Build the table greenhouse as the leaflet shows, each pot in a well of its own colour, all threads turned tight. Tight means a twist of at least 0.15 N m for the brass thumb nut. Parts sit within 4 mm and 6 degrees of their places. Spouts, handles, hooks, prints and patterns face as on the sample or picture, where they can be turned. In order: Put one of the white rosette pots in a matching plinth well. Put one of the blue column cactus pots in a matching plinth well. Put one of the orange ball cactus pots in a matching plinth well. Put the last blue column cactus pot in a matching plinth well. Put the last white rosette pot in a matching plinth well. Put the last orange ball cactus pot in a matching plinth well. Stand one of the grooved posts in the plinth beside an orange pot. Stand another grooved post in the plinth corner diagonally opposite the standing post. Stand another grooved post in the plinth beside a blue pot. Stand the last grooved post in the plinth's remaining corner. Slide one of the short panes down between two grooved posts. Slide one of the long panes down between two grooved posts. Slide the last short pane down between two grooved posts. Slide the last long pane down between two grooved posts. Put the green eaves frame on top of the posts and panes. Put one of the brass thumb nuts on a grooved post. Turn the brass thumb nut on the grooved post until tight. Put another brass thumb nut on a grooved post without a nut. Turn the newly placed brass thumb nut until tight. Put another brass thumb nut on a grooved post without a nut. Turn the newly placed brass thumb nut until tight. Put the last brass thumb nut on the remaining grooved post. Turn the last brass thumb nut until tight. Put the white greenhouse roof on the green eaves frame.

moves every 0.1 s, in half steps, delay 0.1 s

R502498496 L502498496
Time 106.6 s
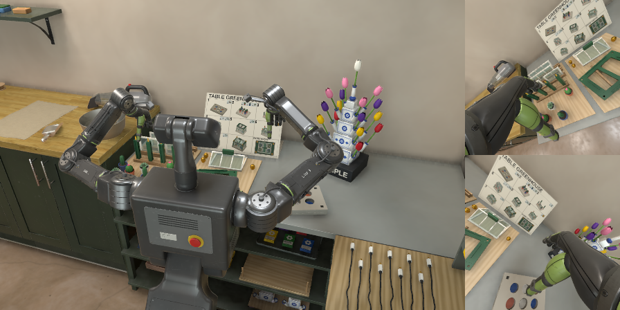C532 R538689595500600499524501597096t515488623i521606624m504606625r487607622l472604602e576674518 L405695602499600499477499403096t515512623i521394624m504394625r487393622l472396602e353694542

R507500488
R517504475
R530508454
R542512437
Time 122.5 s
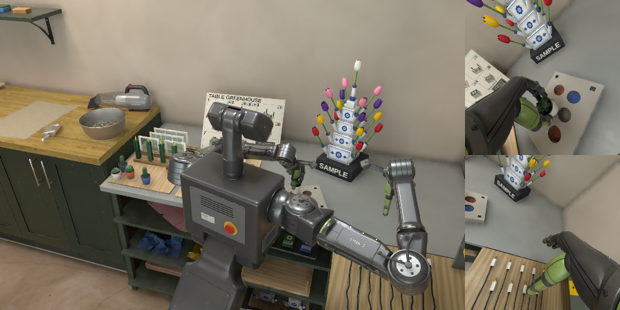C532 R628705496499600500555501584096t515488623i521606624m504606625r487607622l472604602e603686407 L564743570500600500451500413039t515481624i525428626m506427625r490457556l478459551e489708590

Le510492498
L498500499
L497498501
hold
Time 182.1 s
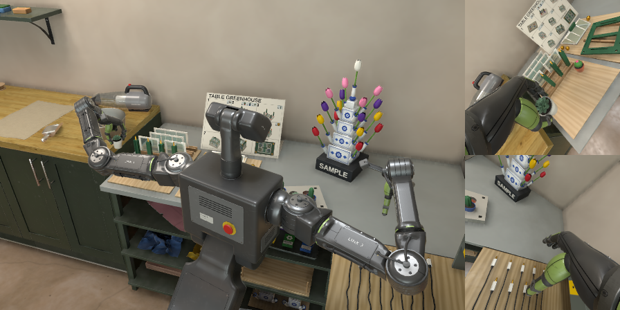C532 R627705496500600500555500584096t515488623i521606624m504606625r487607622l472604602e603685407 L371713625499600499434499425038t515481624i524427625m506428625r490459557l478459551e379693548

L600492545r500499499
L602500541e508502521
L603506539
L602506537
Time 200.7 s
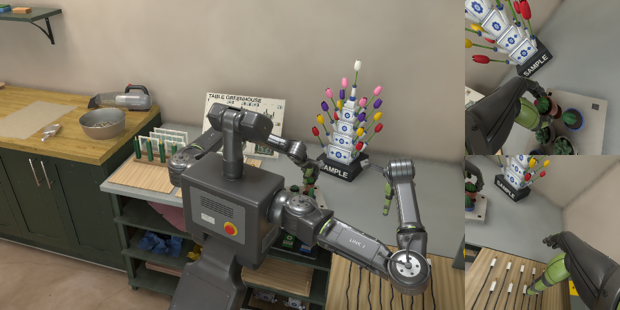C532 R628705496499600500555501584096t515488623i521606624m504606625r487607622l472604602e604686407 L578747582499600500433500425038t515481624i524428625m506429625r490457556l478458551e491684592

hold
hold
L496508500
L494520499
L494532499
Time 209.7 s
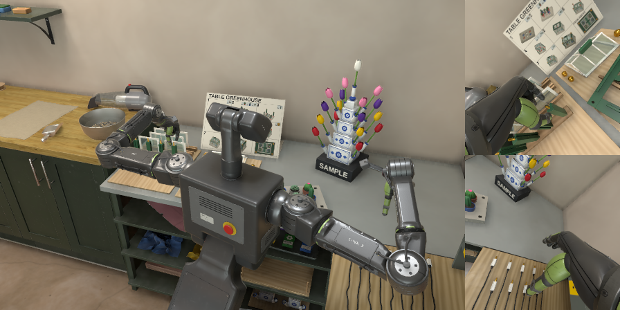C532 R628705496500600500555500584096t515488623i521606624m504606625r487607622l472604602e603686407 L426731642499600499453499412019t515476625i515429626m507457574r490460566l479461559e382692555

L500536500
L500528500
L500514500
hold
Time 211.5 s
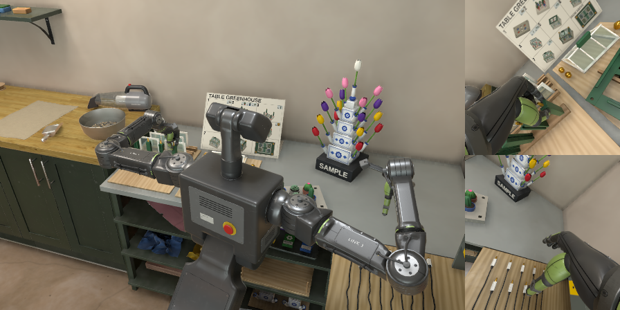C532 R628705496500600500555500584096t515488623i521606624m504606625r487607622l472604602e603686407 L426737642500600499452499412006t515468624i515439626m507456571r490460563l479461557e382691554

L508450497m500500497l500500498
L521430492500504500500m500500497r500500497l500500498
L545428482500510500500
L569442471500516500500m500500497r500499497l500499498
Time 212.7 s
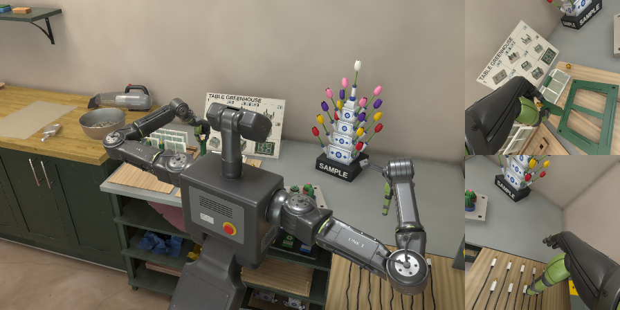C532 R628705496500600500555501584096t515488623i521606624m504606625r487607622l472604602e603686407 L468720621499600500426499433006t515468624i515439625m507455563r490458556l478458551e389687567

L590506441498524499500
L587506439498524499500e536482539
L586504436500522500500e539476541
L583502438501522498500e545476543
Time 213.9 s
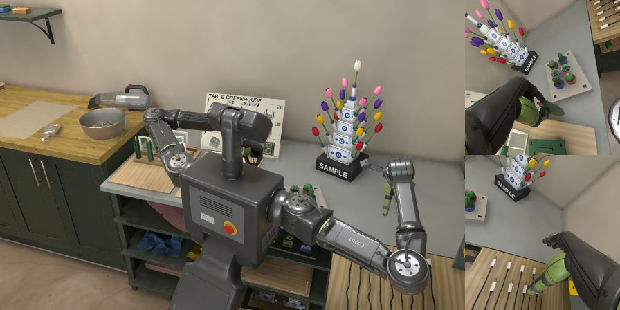C532 R628705496500600500555501584096t515488623i521606624m504606625r487607622l472604602e603686407 L522723577499600500402499478006t515468624i515439625m507455563r490457556l478458551e428674595

L565510423498520499500
L557514428500518500500
L544520443501516498500
L529524462501510498500
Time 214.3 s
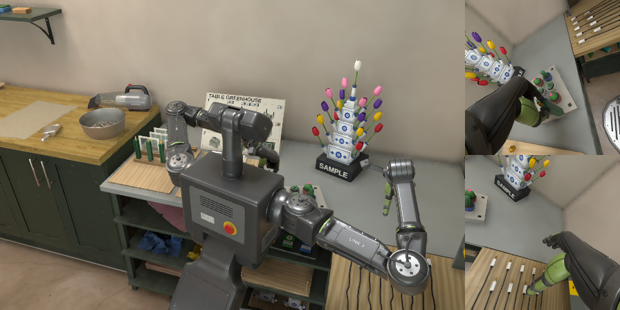C532 R628705496499600500555501584096t515488623i521606624m504606625r487607622l472604602e603685407 L536726561498600500400498493006t515468624i515439625m507455563r490457556l478458551e447672599

L513520479499506497500
hold
hold
hold
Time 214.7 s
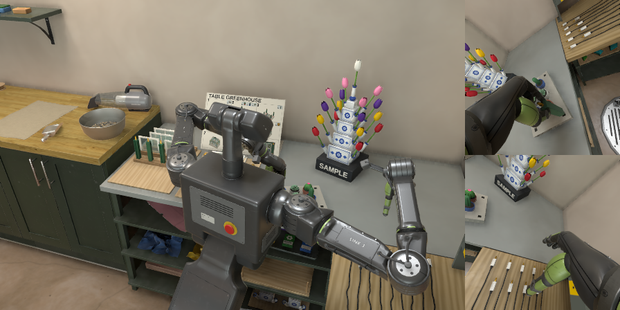C532 R628705496499600500555501584096t515488623i521606624m504606625r487607622l472604602e603685407 L539730557499600500400499497006t515468624i515439625m507455563r490457556l478458551e451674600

hold
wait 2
L495498502
hold
hold
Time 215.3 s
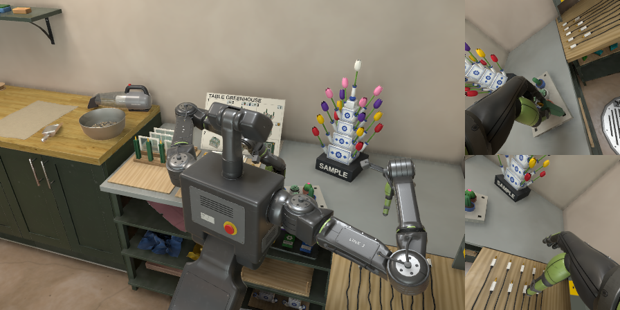C532 R628705496499600500555501584096t515488623i521606624m504606625r487607622l472604602e603685407 L538730557500600500400500497006t515468624i515439625m507455563r490457556l478458551e450674600

hold
L496504500
L495510502498500499500
L495512502
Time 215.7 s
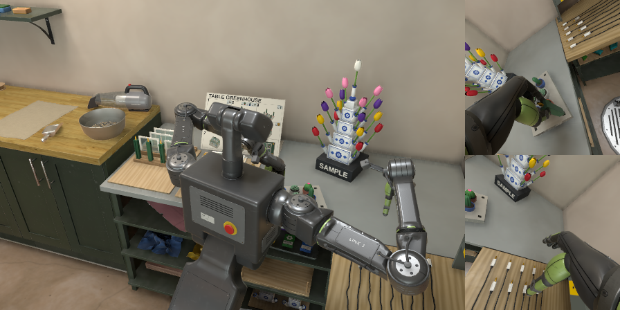C532 R628705496499600500555501584096t515488623i521606624m504606625r487607622l472604602e603685407 L538731557500600499400500497006t515468624i515439625m507455563r490457556l478458551e450674600

L497512501
L498512499
L500510500
L497510501
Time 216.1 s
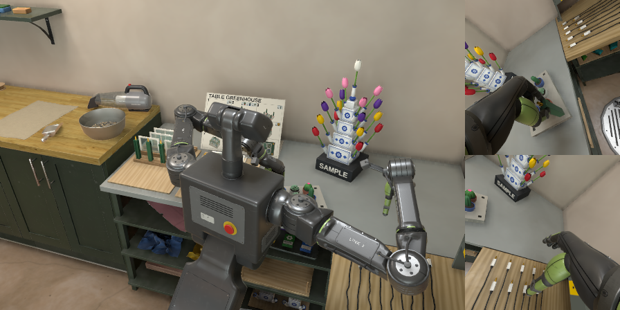C532 R628705496499600500555501584096t515488623i521606624m504606625r487607622l472604602e603685407 L538733557500600499400500497006t515467624i515439625m507455563r490457556l478458551e450676600

hold
Lt502488497
L496508500
hold
L496502500
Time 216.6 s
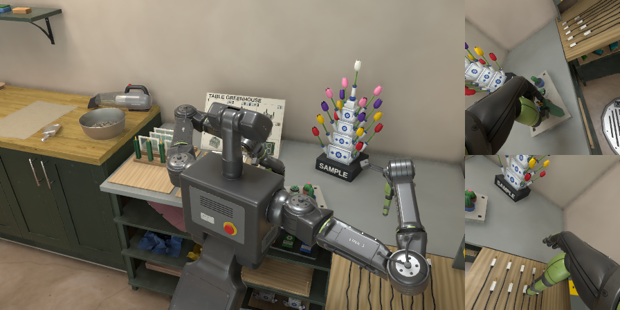C532 R628705496499600500555501584096t515488623i521606624m504606625r487607622l472604602e603685407 L538733558501600499400501497006t515468624i515439625m507455563r490457556l478458551e450677600

L496498500
L496494500
L498490499e501484498
L498490499e501488498
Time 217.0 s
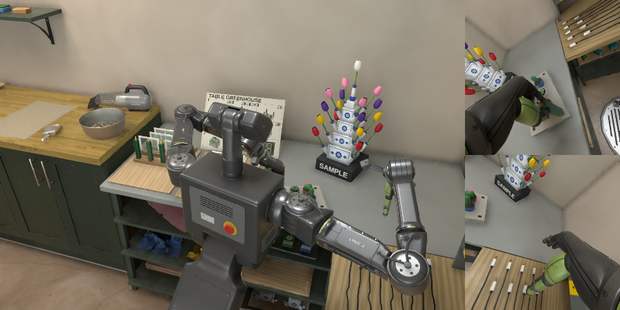C532 R628705496499600500555501584096t515488623i521606624m504606625r487607622l472604602e603686407 L538732557500600499400500497006t516468624i515439625m507455563r490457556l478458551e449676600

L498494499
hold
hold
L498504504499502497500
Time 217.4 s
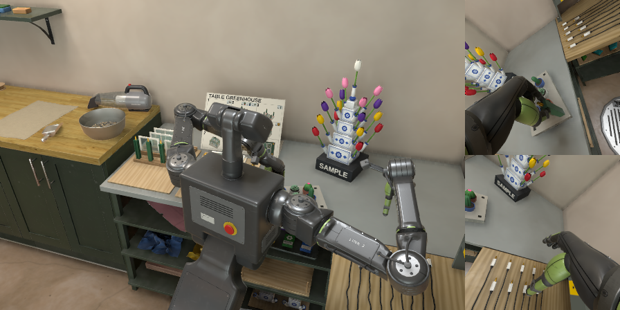C532 R628705496499600500555501584096t515488623i521606624m504606625r487607622l472604602e603686407 L538731557500600499400500497006t516468624i515439625m507455563r490457556l478458551e449675600

L498508504501502494500
L497512503
L496512500
hold
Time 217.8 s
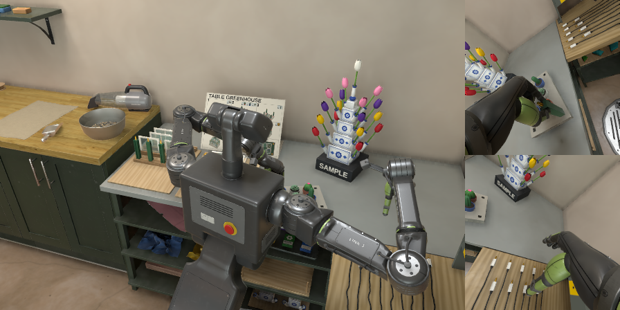C532 R628705496499600500555501584096t515488623i521606624m504606625r487607622l472604602e603686407 L538733558503600499400503498006t516468624i515439625m507455563r490457556l478458551e448677600

L498504499
hold
hold
L496508500t501482494i503518493r499500501
L496514500t503469487i506530486m500500501r500501501l501501501
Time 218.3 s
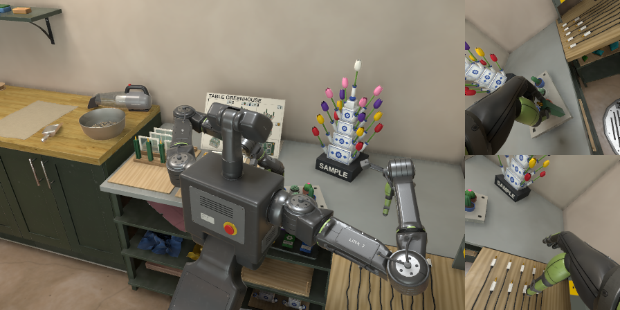C532 R628705496499600500555501584096t515488623i521606624m504606625r487607622l472604602e603686407 L538734558503600499400503498006t516468624i515439625m507455563r490457556l478458551e448677600

L496518498t505459479i508539477
L496520498t506459478
Li509539476m500500499l500499500
L497510501t506461479r499499499l500499499
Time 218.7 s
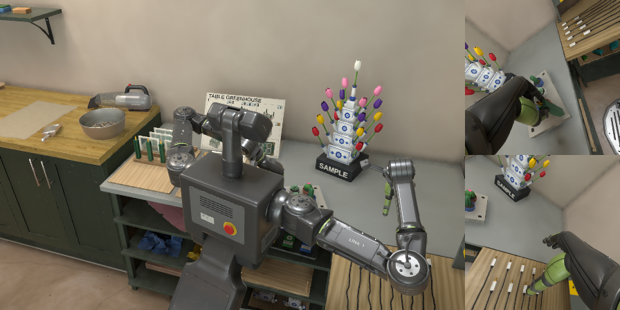C532 R628705496499600500555500584096t515488623i521606624m504606625r487607622l472604602e603686407 L538736558503600499400503498004t515466624i516439625m507455564r490458557l478459552e448679600

hold
hold
L496510500
L494514499
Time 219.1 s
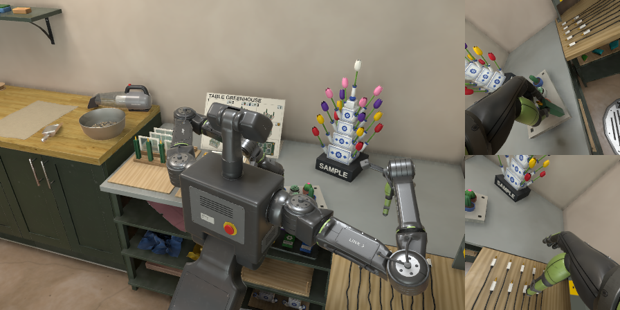C532 R628705496499600500555501584096t515488623i521606624m504606625r487607622l472604602e603686407 L538736558503600499400503498004t515466623i516439625m507455563r490457556l478458551e448680600

hold
hold
hold
L497506501
L497502501
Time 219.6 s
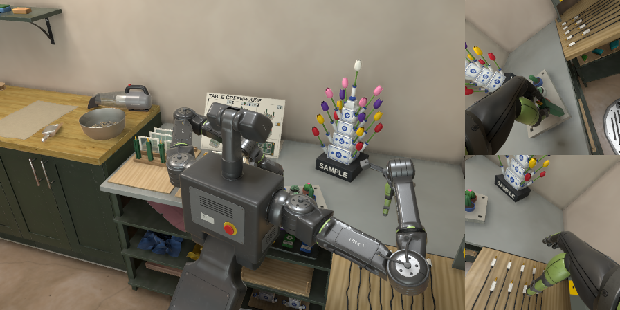C532 R628705496499600500555500584096t515488623i521606624m504606625r487607622l472604602e603686407 L538737557504600499400504498004t515466623i515439625m507455563r490457556l478458551e448680600

L497500501
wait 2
L497502501t503479492i504522491
Lt500501500i500501500
Lt500502500i500498500
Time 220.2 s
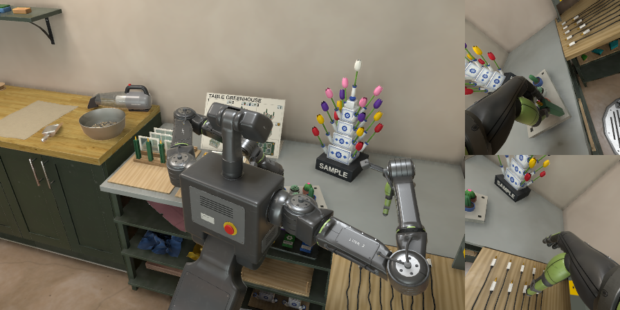C532 R628705496499600500555501584096t515488623i521606624m504606625r487607622l472604602e603686407 L538737558503600499400503498005t515467624i515439625m507455563r490457556l478458551e448680600

Lt500503500i500496500
Lt500509500i500491500m500500502r500501502l500501501
Lt500510500i500491500m500503504r500500504l501503503
Lt500506500i500495500m500502507r500501504l500501504
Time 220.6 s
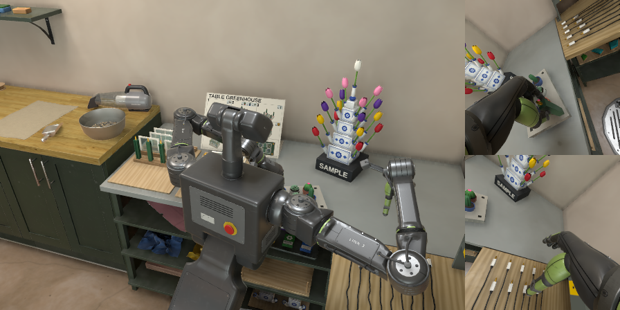C532 R628705496499600500555501584096t515488623i521606624m504606625r487607622l472604602e603686407 L537737558503600499400503498018t515475624i515430625m507456565r490458558l478459552e448680600

Li500499500m499501507r501503504l500501503
L498488499i499501500m499499506r500502504l500499504
L497470501t500500501m499499504r500501505l501501504
L491448507i500501500m500500502l501501504
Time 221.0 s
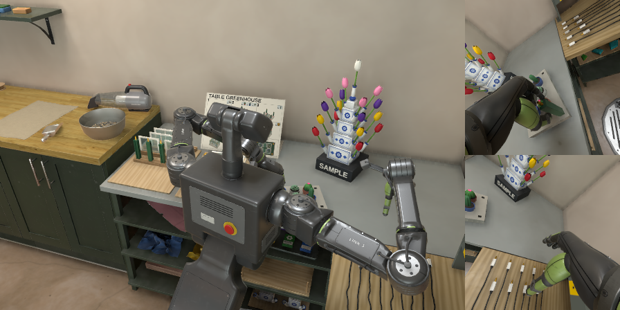C532 R628705496499600500555501584096t515488623i521606624m504606625r487607622l472604602e603686407 L537734558503600499400503498020t515477624i515428625m506457572r490460563l478460557e448678600

L481430518500496500500m500500502e467454490
L465430535500492500500r500500501
L449440554500486500500m500499501
L434458568500484500500
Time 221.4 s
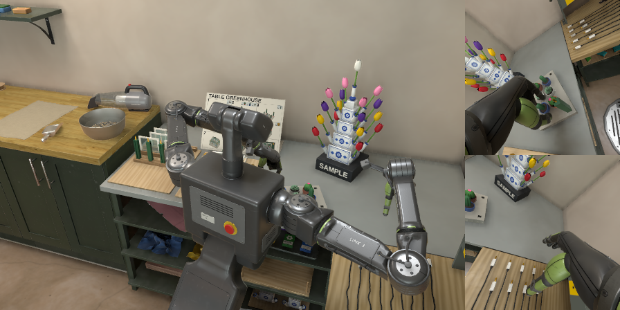C532 R628705496499600500555501584096t515488623i521606624m504606625r487607622l472604602e603685407 L531721565503600499400503492020t515477625i515429625m506457574r490460566l479461559e436671597

L427476575499482502500
L424490576501480503500
L424496576502480501500
L423500574502480501500
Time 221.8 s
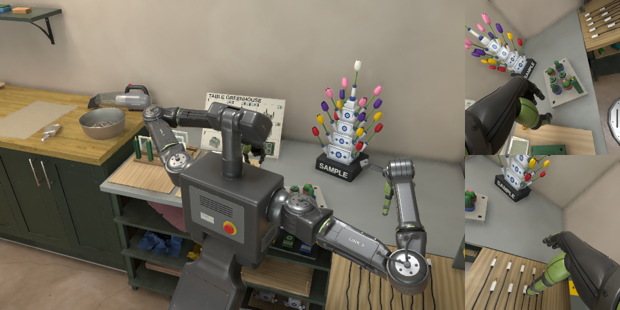C532 R628705496499600500555501584096t515488623i521606624m504606625r487607622l472604602e603685407 L515717581502600500403502478020t515477625i515429625m506456574r490460566l479461559e415676590

L419502574499480502500
L417502573499480502500
L417502571499480502500
L416502569502480501500
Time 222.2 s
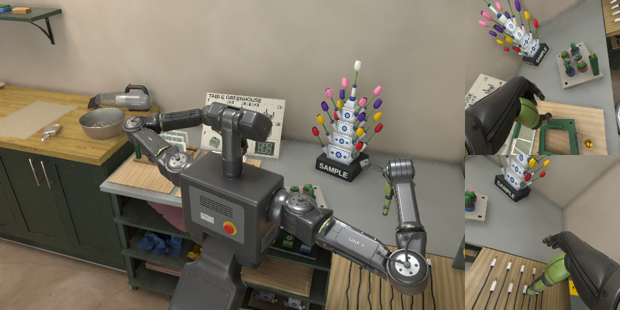C532 R628705496499600500555501584096t515488623i521606624m504606625r487607622l472604602e603685407 L497718597502600500407501463020t515477625i515429625m506456574r490460566l479461559e400682579

L415502568502480501500
L414500565499480502500
L412502565499480502500
L411502562500480500500
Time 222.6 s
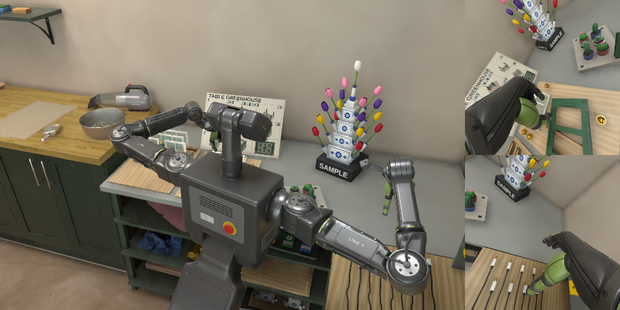C532 R628705496499600500555500584096t515488623i521606624m504606625r487607622l472604602e603685407 L479719611501600500414501450020t515477625i515429625m506456574r490460566l479461559e390686569

L410500559500480500500
L410500557501480503500e480516465
Re504506502 L408502557501480503500e483518473
L407502556500480500500e488514473
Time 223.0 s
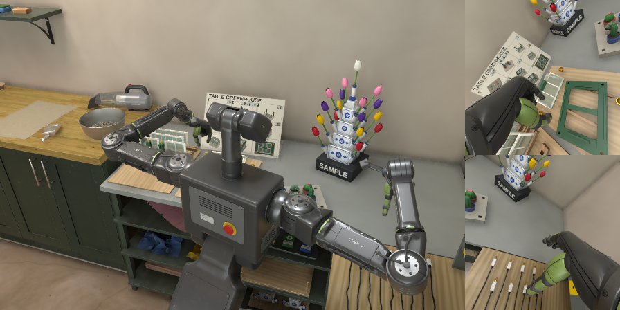C532 R628705496500600500555500584096t515488623i521606624m504606625r487607622l472604602e603686407 L461719623501600501421501439020t515477625i515429625m506456574r490460566l479461559e386688562

L407500554500480500500e492510479
L406502551499480502500
L403502550499480502500
L404502546500480500500
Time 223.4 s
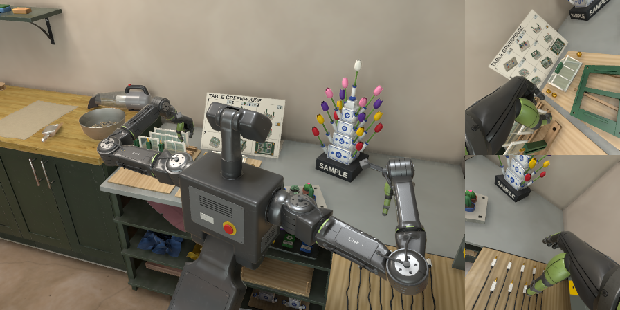C532 R628705496500600500555500584096t515488623i521606624m504606625r487607622l472604602e603685407 L438720635501600500433500426020t515477625i515429625m506456574r490460566l479461559e383691557

L405502544502480501500
L402502545501480503500
L401500543499480502500
L400500540499480502500
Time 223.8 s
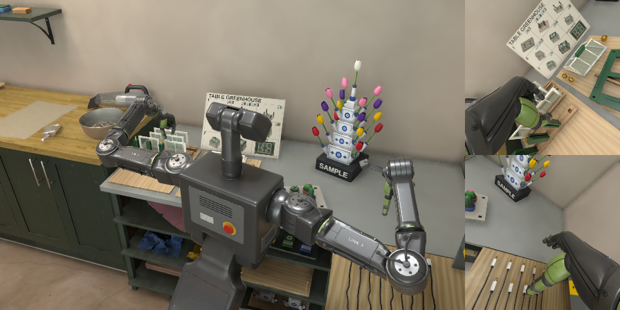C532 R627705496500600500555500584096t515488623i521606624m504606625r487607622l472604602e603685407 L416720645500600500444500417020t515477625i515429625m506456574r490460566l479461559e383690557

L401500538500480500500
L402502536502480501500
L400504536501480503500
L404508531499482502500
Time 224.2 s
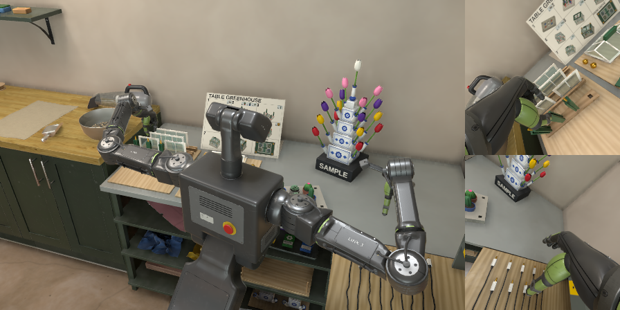C532 R627705496500600500555500584096t515488623i521606624m504606625r487607622l472604602e603685407 L397721652500600500456500410020t515477625i515429625m506456574r490460566l479461559e384689558

L412512528499484502500
L430516522502486501500
L453520515502490501500
L475518507
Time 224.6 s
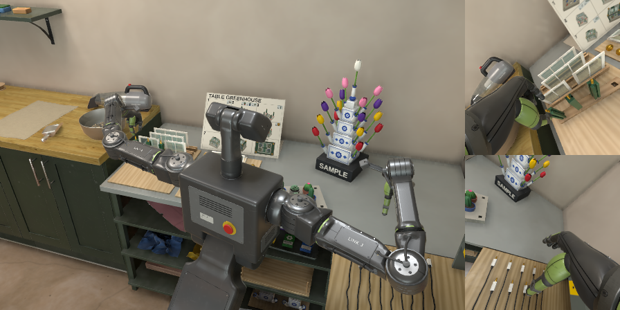C532 R627705496500600500555500584096t515488623i521606624m504606625r487607622l472604602e603685407 L378725657500600500467500406020t515477625i515429625m506456574r490460566l479461559e387687565

L490508502499498502500
hold
hold
hold
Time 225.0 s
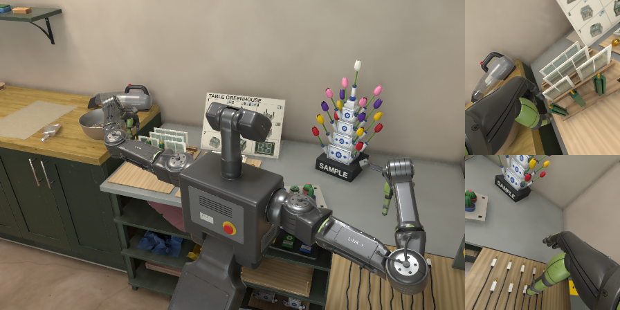C532 R627705496500600500555500584096t515488623i521606624m504606625r487607622l472604602e603685407 L377726658499600499467499405020t515477625i515429625m506456574r490460566l479461559e388687566

hold
hold
L506498501
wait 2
L503498499
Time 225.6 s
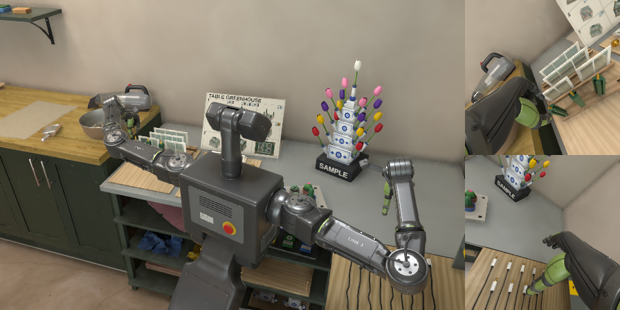C532 R627705496500600500555500584096t515488623i521606624m504606625r487607622l472604602e603685407 L377726658499600499467499405020t515477625i515429625m506456574r490460566l479461559e388687565

hold
L503500499
L502510501
L502522501
L502534501
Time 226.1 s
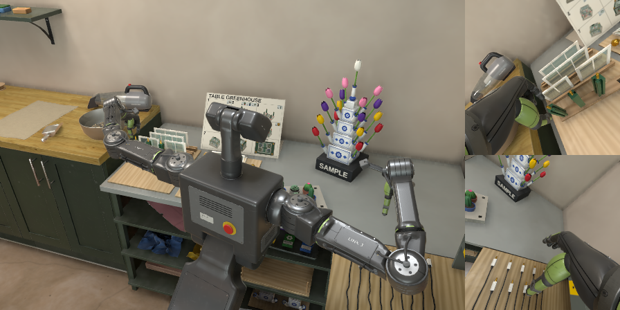C532 R627705496500600500555500584096t515488623i521606624m504606625r487607622l472604602e603685407 L377728658499600499467499405020t515477625i515429625m506456574r490460566l479461559e388687565

L500540500502500501500
L500536500
L502526501
L502514501
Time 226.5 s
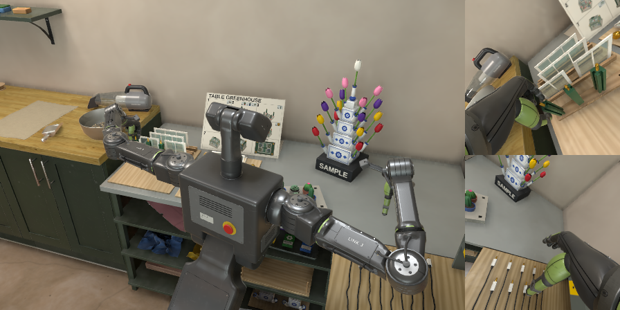C532 R627705496500600500555500584096t515488623i521606624m504606625r487607622l472604602e603685407 L377737658499600500467500405020t515477625i515429625m506456574r490460566l479461559e387688564

hold
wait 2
Lt501494500i500505500
hold
Lt500494500i500505500
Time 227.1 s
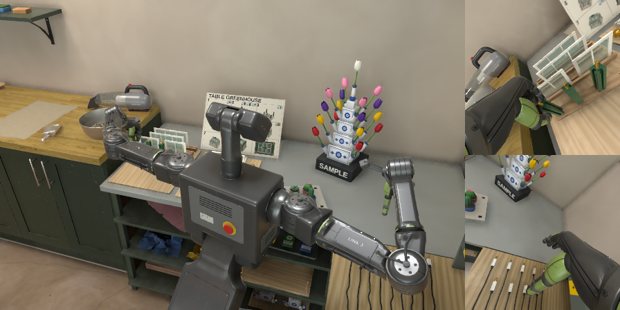C532 R627705496500600500555500584096t515488623i521606624m504606625r487607622l472604602e603685407 L377737658499600500467500405016t515474625i515431626m506456574r490460566l479461559e387688564

Lt500495500i500506500
Lt500495500
Lt500495500i500506500
Lt500498499i500503499
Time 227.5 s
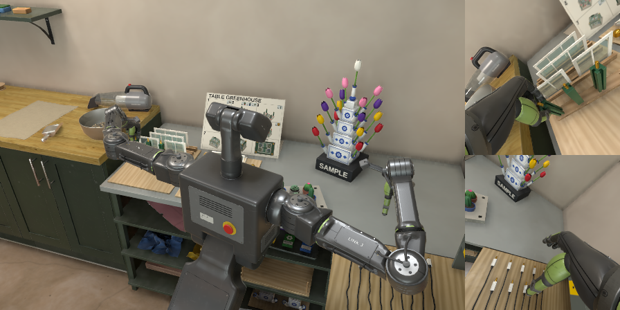C532 R627705496500600500555500584096t515488623i521606624m504606625r487607622l472604602e603685407 L377737658499600500467500405008t515469625i515437626m506456574r490460566l479461559e387688564

Lt500493497i501508497m500500499r500500499l500500499
Lt501487495i502513495m500500497r500500497l501500497
Lt501485495i502514495
L503488499i502513496m500500497r500500497l501499497
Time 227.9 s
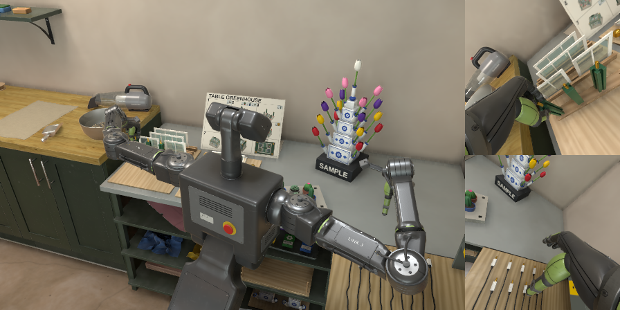C532 R627705496500600500555500584096t515488623i521606624m504606625r487607622l472604602e603685407 L377737658499600500467500405006t515468624i515439625m506456572r490460563l479461557e387688564

L503468499m500500497r500500497l501500497
L503444499m500500497l500500498
L503424499m500500497r500500497l500500498
L503408499
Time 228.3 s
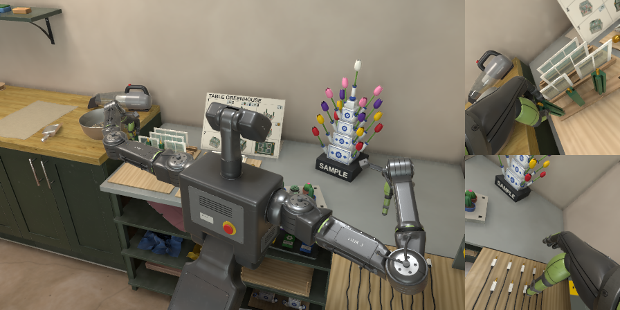C532 R627705496500600500555500584096t515488623i521606624m504606625r487607622l472604602e603685407 L377727658499600500467500405006t515468624i515439625m506456569r490460560l479461554e387687565

L503396499m500500497r500499497l500499498
L507394499
L514394497498502499500m500500497r500499498l500499498
L534404493497506501500
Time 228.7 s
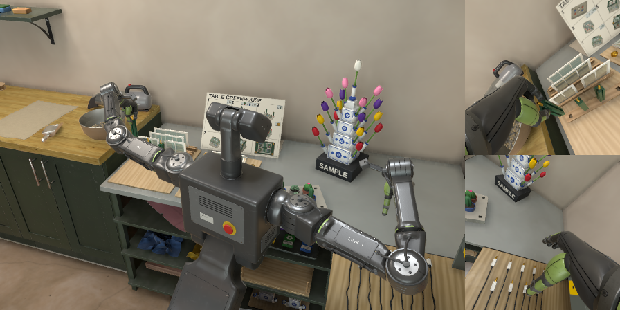C532 R627705496500600500555500584096t515488623i521606624m504606625r487607622l472604602e603685407 L378704658500600500467500406006t515468624i515439625m506456565r490459557l479459552e392683571

L563424485499512502500m500500497r500499499l500499499
L587450480501514503500
L601478478500516500500
L604498475498516499500m500499500r499499499
